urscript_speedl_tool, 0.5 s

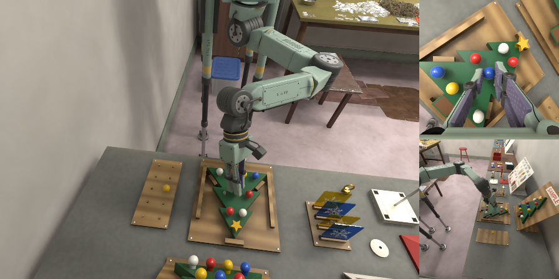R 102 553 320, 12 90 -42, -69 -23 -69, 20. Camera 1392, 3 74 67, 100 -4 0

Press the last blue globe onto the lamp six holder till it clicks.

speedl(in_tool([-0.015, -0.010, 0.034, 0.00, 0.00, 0.00]), a=5)
rq_move(254)
